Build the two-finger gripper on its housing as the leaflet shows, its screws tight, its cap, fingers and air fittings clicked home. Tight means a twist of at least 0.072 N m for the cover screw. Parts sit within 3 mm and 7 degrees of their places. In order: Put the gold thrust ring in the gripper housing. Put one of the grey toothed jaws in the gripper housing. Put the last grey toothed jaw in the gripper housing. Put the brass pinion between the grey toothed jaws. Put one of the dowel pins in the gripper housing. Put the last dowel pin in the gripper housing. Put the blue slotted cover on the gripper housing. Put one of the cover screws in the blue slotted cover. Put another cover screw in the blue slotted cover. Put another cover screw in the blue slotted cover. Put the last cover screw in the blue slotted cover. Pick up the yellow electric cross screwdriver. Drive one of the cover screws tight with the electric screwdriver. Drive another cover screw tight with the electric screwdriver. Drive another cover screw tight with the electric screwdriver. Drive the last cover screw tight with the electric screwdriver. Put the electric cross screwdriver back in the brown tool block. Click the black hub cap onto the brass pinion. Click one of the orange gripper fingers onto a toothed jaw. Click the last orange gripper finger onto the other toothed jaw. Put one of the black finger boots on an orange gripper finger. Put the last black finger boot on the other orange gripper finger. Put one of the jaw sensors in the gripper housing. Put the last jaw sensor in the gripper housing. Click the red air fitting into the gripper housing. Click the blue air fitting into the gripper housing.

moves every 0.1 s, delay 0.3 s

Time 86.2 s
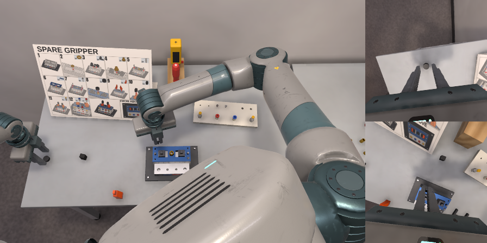C564 R479742347500600500596499528007e561660368 L373758338500600500498500600040e354637274

hold
hold
hold
R501499499500500498500
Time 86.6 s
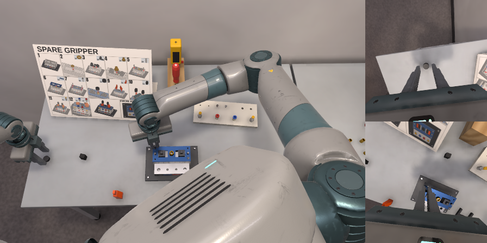C564 R476743344500600500596500528007e557663367 L373758338500600500498500600040e354637274

R501499499501500497500
R501501499501500497500
R501503499
R502505499
R502506499
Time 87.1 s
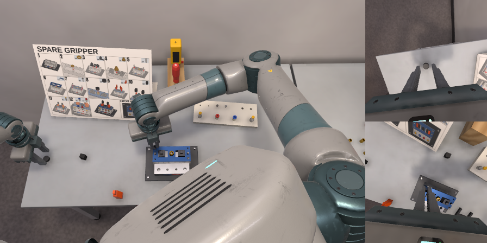C564 R476743344502600500596498528007e556662367 L373758338500600500498500600040e354637274

R502506499
R501506500
R501506499
R501506499
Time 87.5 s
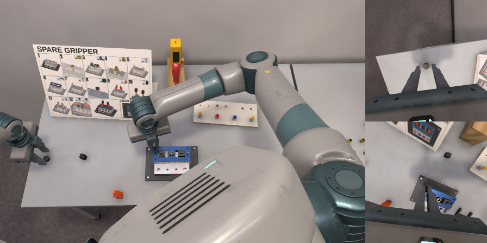C564 R476744344503600501596496528007e555663367 L373758338500600500498500600040e354637274

R501506499
R501506499
hold
R501503499
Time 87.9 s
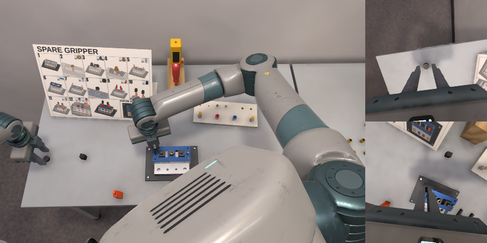C564 R476747344504600501596496528007e555665366 L373758338500600500498500600040e354637274

R501499499
hold
hold
hold
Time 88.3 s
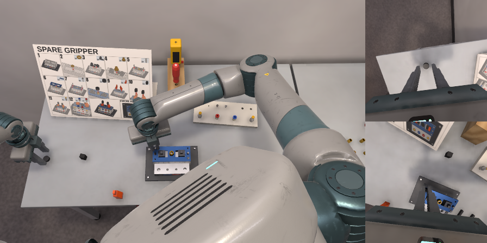C564 R476748344503600501596496528007e555665366 L373758338500600500498500600040e354637274

hold
hold
R501499499500500500510
R501499499500500500507
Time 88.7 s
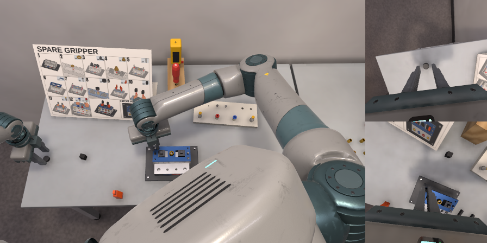C564 R476748344503600501596496528008e555665366 L373758338500600500498500600040e354637274

hold
hold
R502497500
R502492499
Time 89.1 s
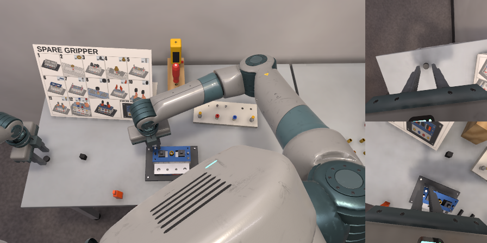C564 R476748344503600501596496528015e555665366 L373758338500600500498500600040e354637274

R507486504500501500500
R516482512500503501500
R529483523500505501500
R540488531500507501500
R546494537500508501500
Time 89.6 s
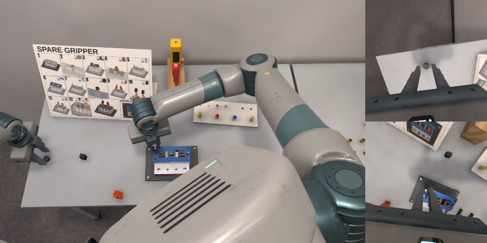C564 R477746344503600501596496528015e555664366 L373758338500600500498500600040e354637274

R549498539500509501500e552487502
R549501540500509501500e551487500
R549502540500509501500
R548504539500508501500
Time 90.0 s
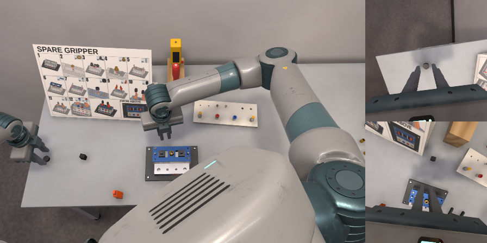C564 R488741354502600501598498521015e569660369 L373758338500600500498500600040e354637274

R549505539500508501500
R549507539500507501500
R549508540500505501500e537491491
R548510539500503501500e531492492
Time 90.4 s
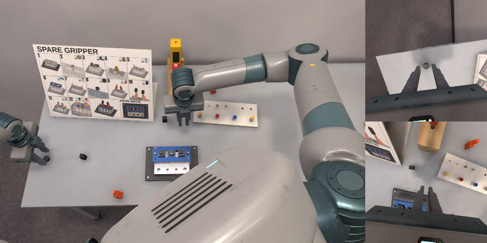C564 R505742368501600500599499510015e587656368 L373758338500600500498500600040e354637274

R546511538e526493492
R543514535e522497492
R538515530
R531516524501500500507
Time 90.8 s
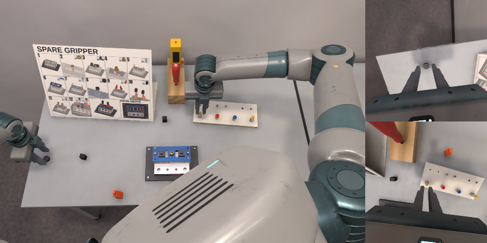C564 R521745382500600500600500503015e601653365 L373758338500600500498500600040e354637274

R522517517
R514514510
R506509504
hold
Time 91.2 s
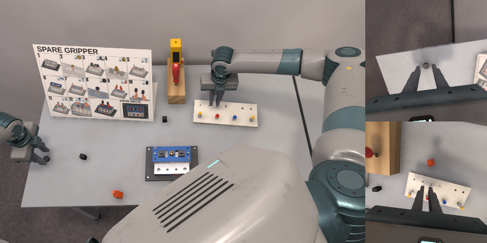C564 R533750393499600499600501503015e608653362 L373758338500600500498500600040e354637274

hold
hold
hold
R501499499
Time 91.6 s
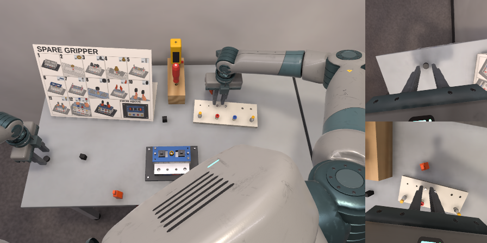C564 R538754397499600500600501503022e609654361 L373758338500600500498500600040e354637274

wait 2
R501504499
R500509499
R500512499
R500510499
R501506499
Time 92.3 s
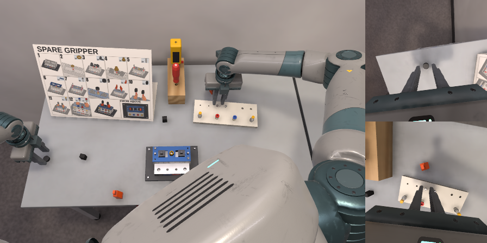C564 R538755397499600500600501503022e609654361 L373758338500600500498500600040e354637274

hold
R501500499
R501499499500500500479
hold
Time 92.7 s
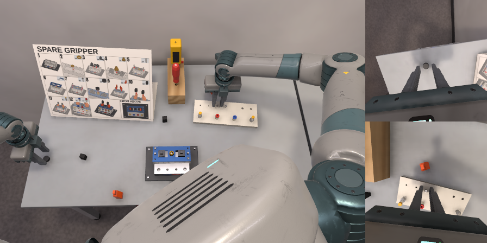C564 R538759397499600500600501503022e608656361 L373758338500600500498500600040e354637274

hold
hold
hold
hold
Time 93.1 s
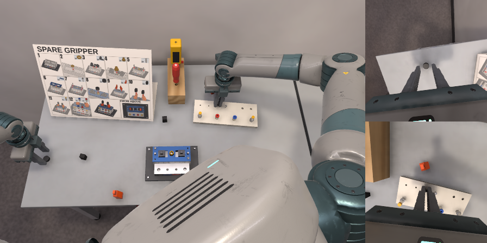C564 R538759397499600500600501503008e608657361 L373758338500600500498500600040e354637274

R501489499
R499480497
R493471488
R486471475500501500500e500488505
R478474462500502499500
R473480454499504499500
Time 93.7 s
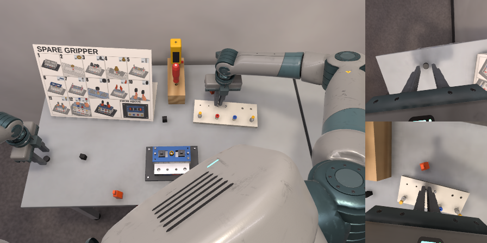C564 R538756397499600500600500503008e609655361 L373758338500600500498500600040e354637274

R470486449499507500500
R469490448499510500500
R469492447499511500500
R469493447499512500500
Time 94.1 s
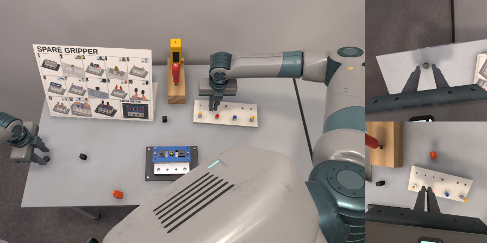C564 R530746384500600501600500500008e609652362 L373758338500600500498500600040e354637274

R470494448500512500500e474515504
R471495450500511500500
R474497454500508500500
R477498460499505500500
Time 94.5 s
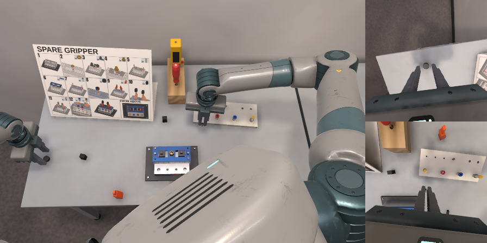C564 R519744366500600500599500486008e603657363 L373758338500600500498500600040e354637274

R481499467
R486499474
R492500484
R497499492500500501500
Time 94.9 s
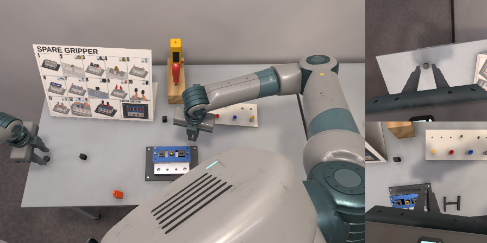C564 R511743352500600500597500477008e594662363 L373758338500600500498500600040e354637274

hold
R501499499
hold
hold
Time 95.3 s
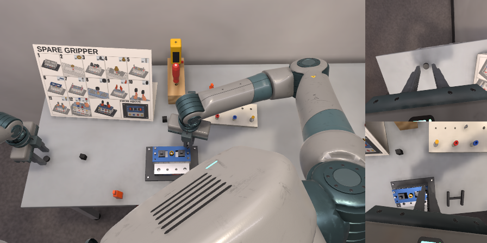C564 R507743345500600500597500477008e589665363 L373758338500600500498500600040e354637274

R501501499500500499500
R501503500500500498500
R501505499
R501506500
R501506499
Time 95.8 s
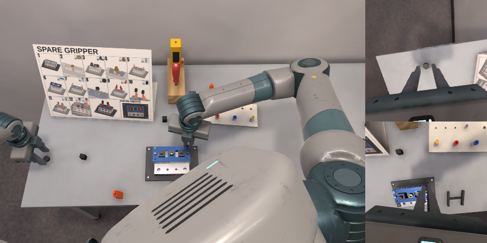C564 R507743345500600500597500477008e589665363 L373758338500600500498500600040e354637274

R502507499
R502507499
R502507499
R501506499
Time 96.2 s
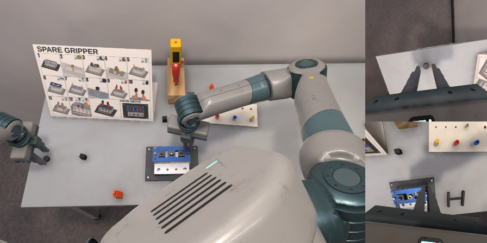C564 R507745345502600500597498477008e588666363 L373758338500600500498500600040e354637274

R501506499
hold
R501499499
hold
